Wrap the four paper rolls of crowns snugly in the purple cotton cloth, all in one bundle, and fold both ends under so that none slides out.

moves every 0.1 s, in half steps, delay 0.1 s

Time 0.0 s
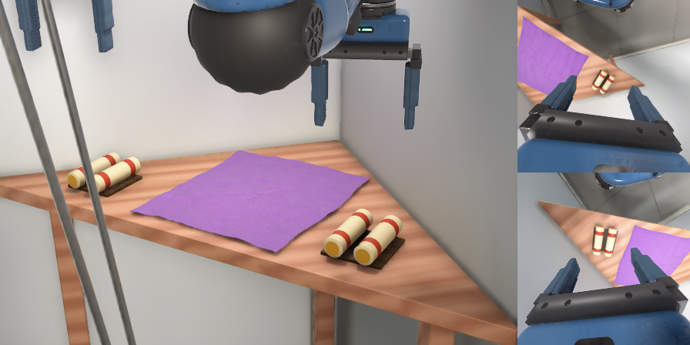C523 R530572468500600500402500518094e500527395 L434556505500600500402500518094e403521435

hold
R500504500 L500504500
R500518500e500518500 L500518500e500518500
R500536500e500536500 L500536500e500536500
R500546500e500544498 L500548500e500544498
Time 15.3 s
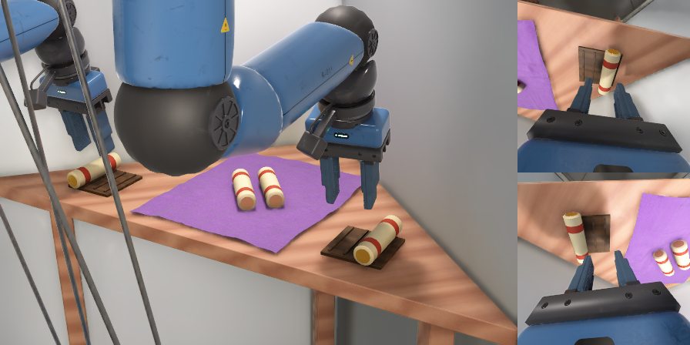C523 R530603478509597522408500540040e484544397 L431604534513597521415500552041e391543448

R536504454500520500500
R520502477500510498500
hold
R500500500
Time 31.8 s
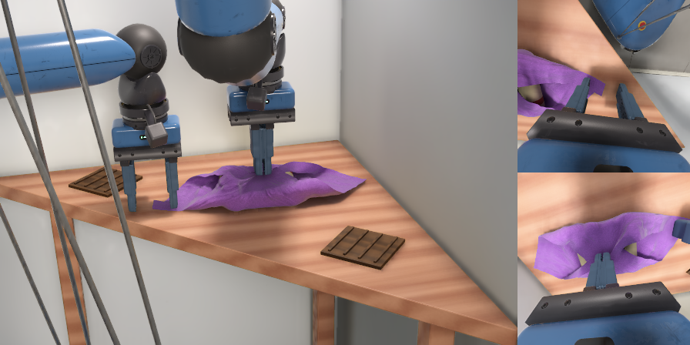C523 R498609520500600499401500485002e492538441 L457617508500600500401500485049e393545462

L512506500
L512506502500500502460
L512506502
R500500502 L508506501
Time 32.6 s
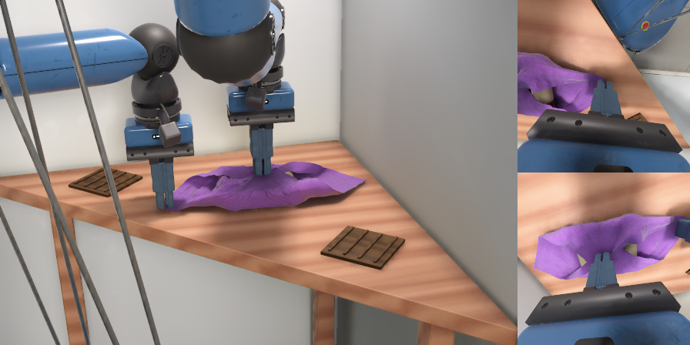C523 R498609520500600500401500485002e492538441 L461617508500600500401500485002e396545464

hold
R500500502500500502500 L504496501501500496500
R500500502499500506500 L510484502500500488500
R500500500500500512500 L519466505501500480500
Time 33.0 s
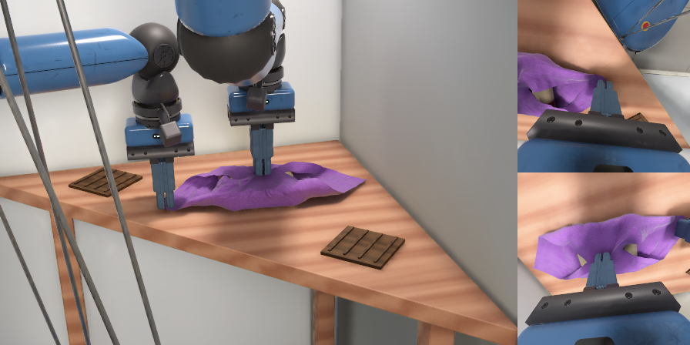C523 R498609520499600499401499485002e492538442 L462616508502600501401502485002e395545463

R500500498500500514500 L529452509504500474500
R500500498499500516500 L541450509505500470500
R500498498497500518500 L551456511506500466500
R500498498497500520500 L559466512504500466500
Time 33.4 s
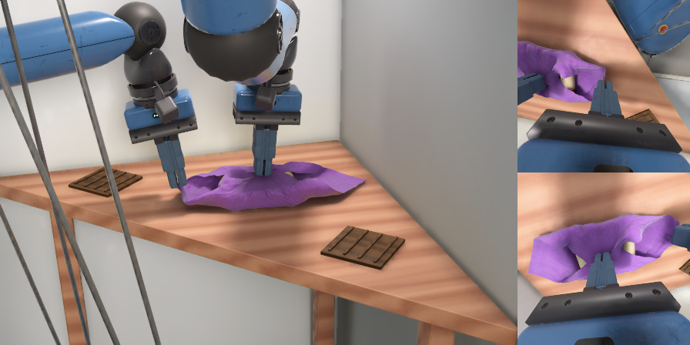C523 R498609520490599498402489485002e494538442 L468608510519598503403520486002e393545461

R500500498497500520500 L563476513504500466500
R500500498497500518500 L559488512505500468500
R498498500499500516514 L552500507505500470500
R500498500500502512500 L538504504504500476500
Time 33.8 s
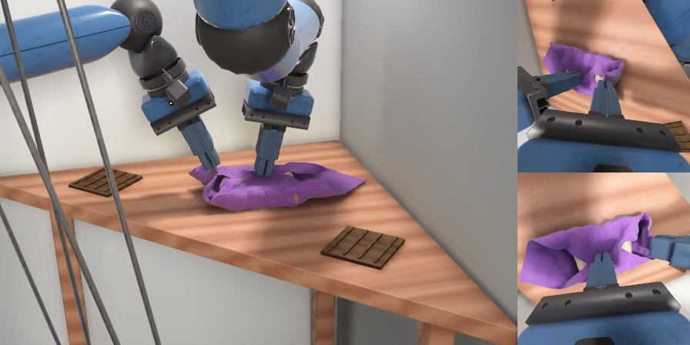C523 R498609519476597496404475485002e497537445 L481602513543590506411543487002e392545461

R500498498499500508500 L522504502503498484500
hold
L502502500500500498500
hold
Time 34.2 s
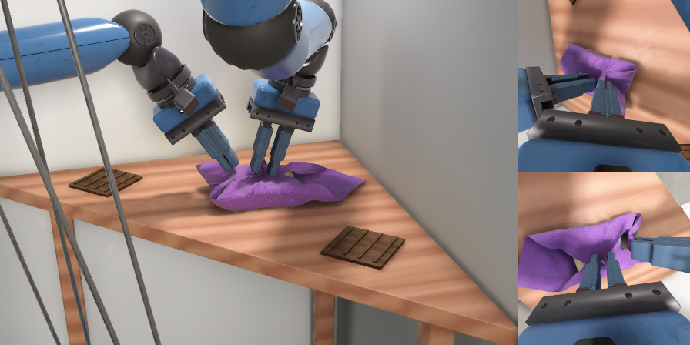C523 R498609519469595495406469485016e498536446 L487603513553584508417554487002e392545460

hold
hold
hold
R504492501
R510482500501502496503
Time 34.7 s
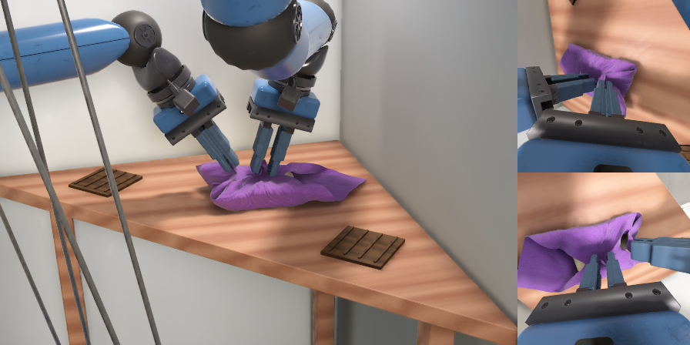C523 R498608519469595495406469486016e498536445 L487603513553584508417554488002e392545461

R523472496501506492500 L502500500
R537468488500510490515 L504500499
R552470483500518486500 L510504500500500502500
R561480476501524484518 L516506503499500504500
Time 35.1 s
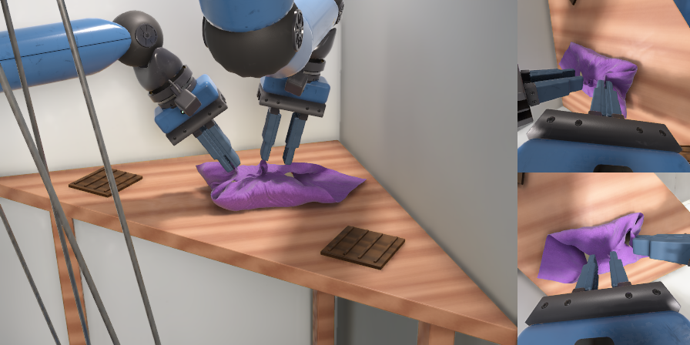C523 R504602517475597497404475491030e498537443 L488603513553584508417554487002e392545461

R563486474501528484500 L521508506499500506500
R559490474499532484500 L525510508499500506500
R546494478500532486500 L525512506499500506500
R534498481502534488500 L527510507499500506500
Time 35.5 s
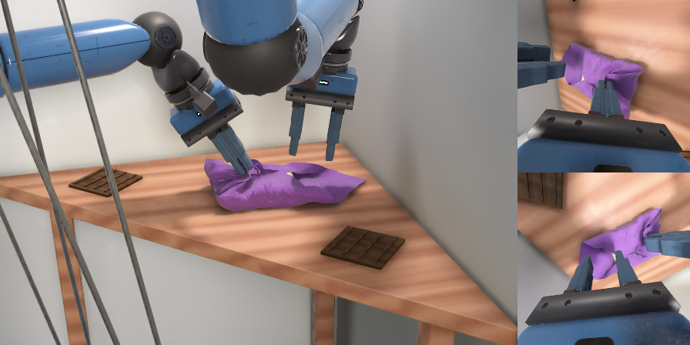C523 R517599512487599502402487513042e499540436 L493606515550586508415550487002e397545464

R523500484502534490500 L525510506499500506500
R521502483501534492500 L523508506499500506500
R519502483501534492500 L517506505499500504500
R519502483501534492500 L511504504499500504500
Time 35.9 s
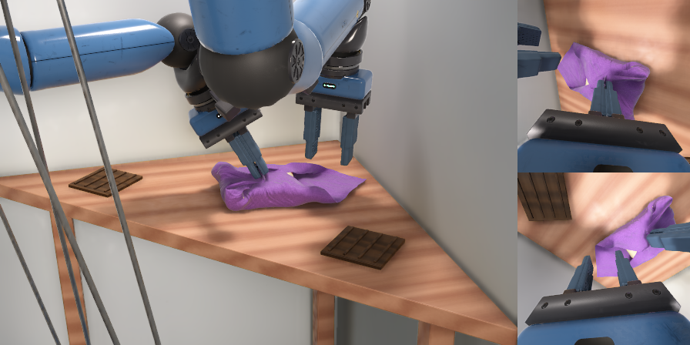C523 R523600508496600506409494541042e498542429 L498608516546589507412546487002e405545469

R517502483501534492500
R517502483501534492500 L502500500
R517502485501534492500
R517502485501530492500
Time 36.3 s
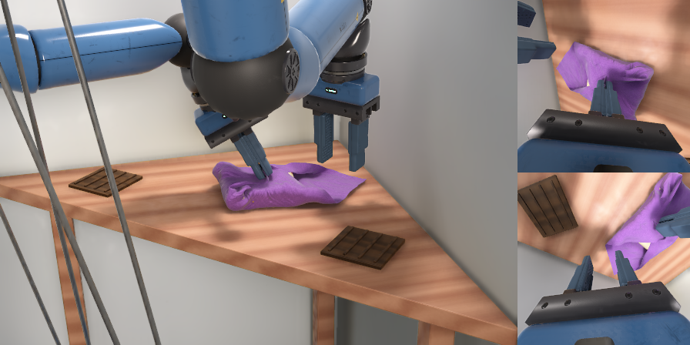C523 R527600504503600507421498561042e497543426 L499608517544589507412545487002e406545470

R514502488501522494500
R509500493501514496500
R503500496500508498500
R500500498
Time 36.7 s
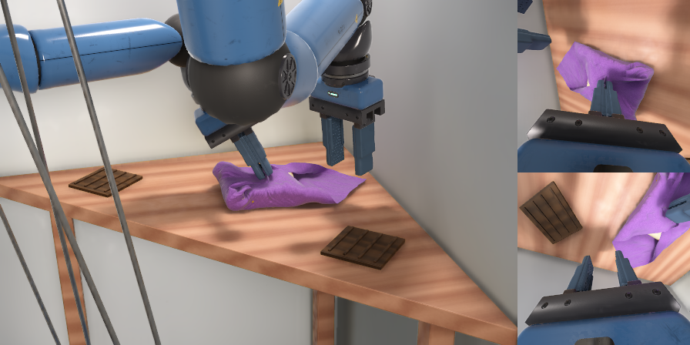C523 R529600502508599507431500572042e496543424 L499608517545589507412545487002e406545470

hold
hold
R501500506500504500500 L500502500500500500516
R502502513502510498500 L500504500
R504506525503518494500
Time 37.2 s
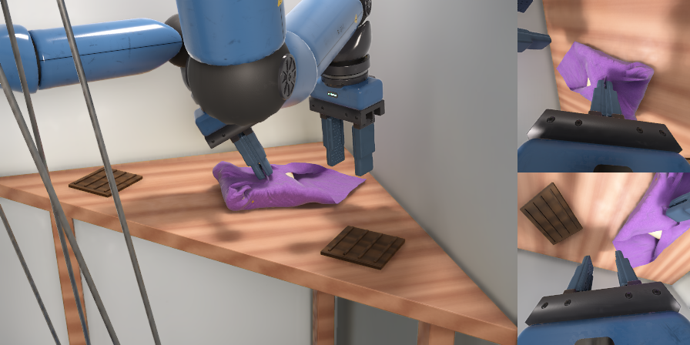C523 R529600503508599507433500574042e496543425 L499608517544589507412545487005e406545470

R504508533503526492500
R505510539505532493500 L494494499
R505510541505532493500 L488482498
R505510543503532492500 L476470498500500502500
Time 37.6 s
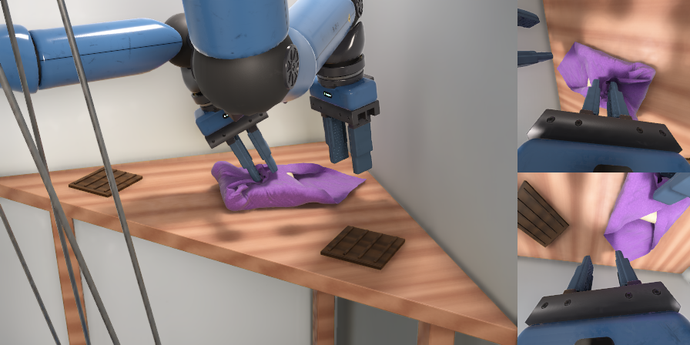C523 R530602509514599508447501585042e497542429 L499608516545589507412545487018e406545470

R505510541503534492500 L460462499501500504500
R505512539505532493500 L433466499504500511500
R508516538505528495500 L409472499505500517500
R508522536503524496500 L394480500504498521500
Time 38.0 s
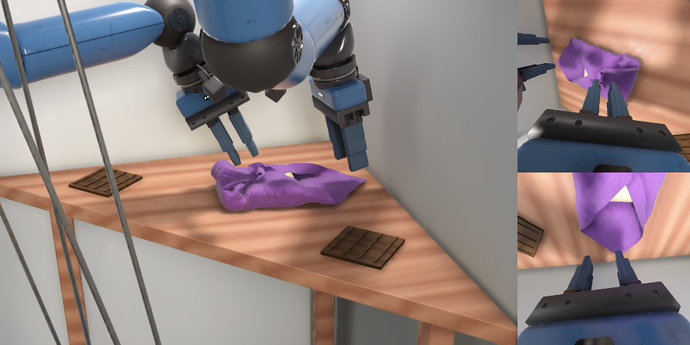C523 R532606520522597506472501596042e499538441 L487600516539592509409540488018e397545464

R507524532500518498500 L388486501504498523510
R506520523500512498500 L385490498506498525500
R506514515502508500500 L385492496508498526527
L388496493508498526500
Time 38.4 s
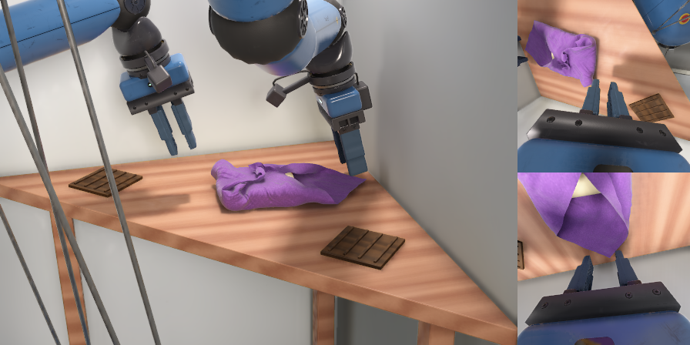C523 R533610526524597503484500599042e500534449 L463597516523596513404525488019e387544455

R500500500500500500500 L396500490508498524524
R500498500 L420500492507498519500
L448500495504498513500
L474500498
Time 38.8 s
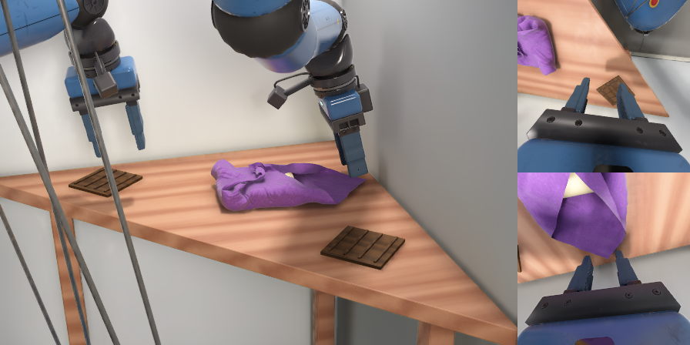C523 R533611526524597503485500599042e500534449 L444596514509598517401512487050e381542449

L492500501501500504500
hold
L502500500500500500500
hold
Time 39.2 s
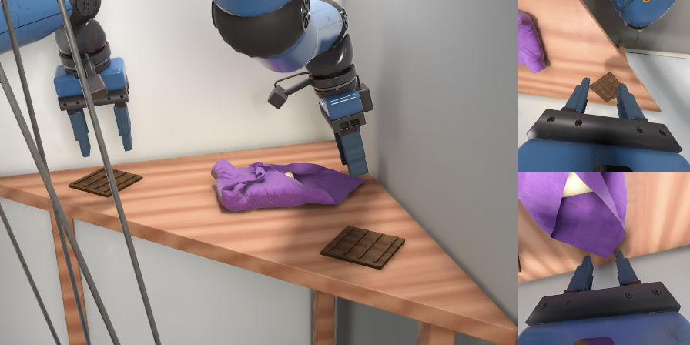C523 R534611526524597503485500599042e500534449 L441596514506598518401508487050e380541447

R500500500
R504508503499500504500
R509514506499500508500
R511520506498500510500
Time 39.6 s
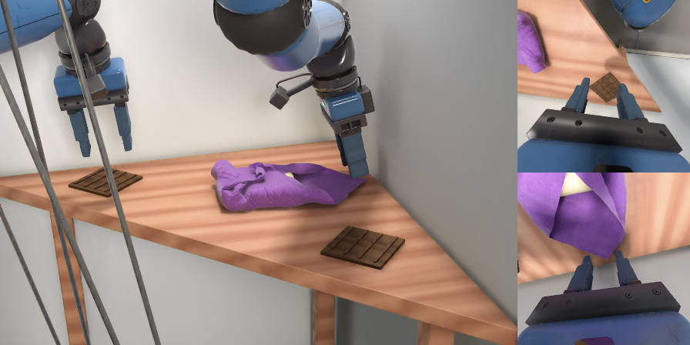C523 R534612527522598503485500599042e501533450 L441596514506598518401509487050e380541447

R509524508499500508500
R504520503
R500512500502500502486
R498506500
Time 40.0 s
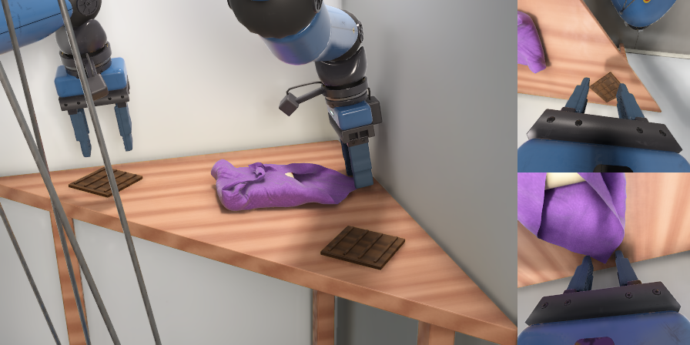C523 R536617528517599503485500599042e504530455 L441596514506598518401509487050e380541447

R496504497500500500490
R496504499500500500490
R496504499500500500490
R496504497500500500490
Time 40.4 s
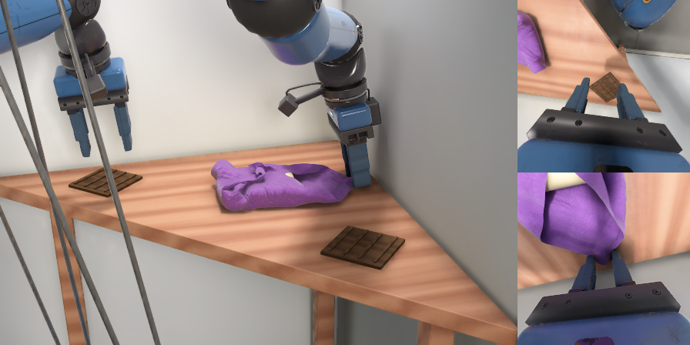C523 R535617528517599503485500599032e504530455 L441596514506598518401509487050e380541447

R496504497500500500490 L500500500
R496504497500500500490
hold
R498504498500500500490
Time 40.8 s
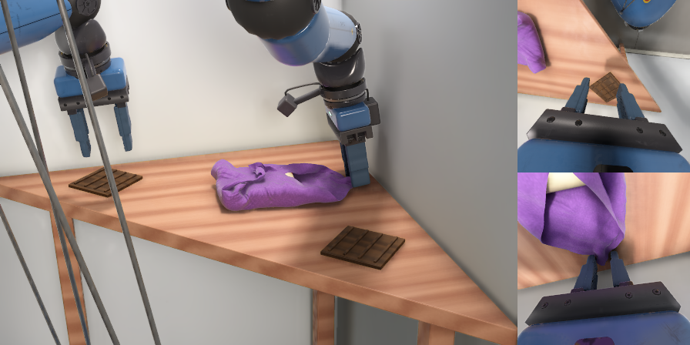C523 R535617528517598503485500599022e504530455 L441596514506598518401509487050e380541447

R498504498500500500490
R498504498500500500491
R498504498500500500494
hold
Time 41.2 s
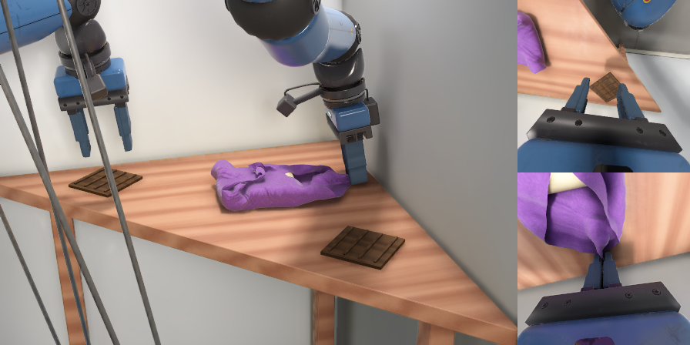C523 R535617528517598503485500599003e503531454 L441596514506598518401509487050e380541447

R500504498498500500495
hold
R500504500500500500500
hold
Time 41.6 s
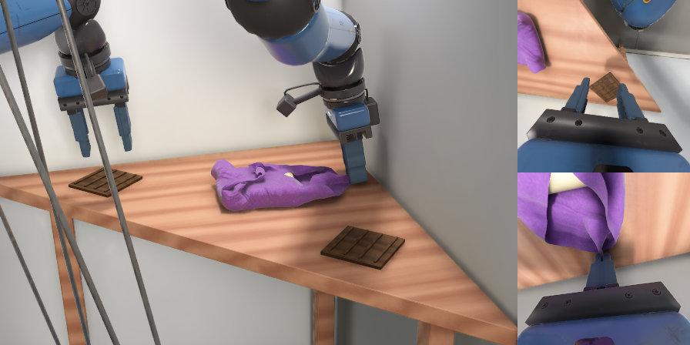C523 R535617528517599503485500599002e504530455 L441596514506598518401509487050e380541447

R498502498
R492492497
R487478496500500502500
R475458492499500504500
R464440488499500504500
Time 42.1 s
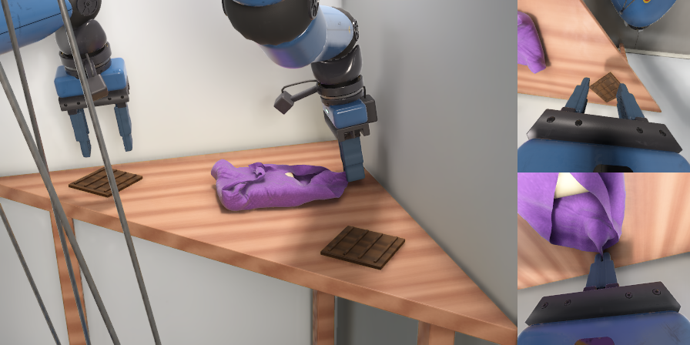C523 R533613527516599503485500599002e502533451 L441597514506598518401509487050e380541447

R454434486499500506500
R446436485497500506500
R436446483497500508500
R428458482499500508500 L500500500
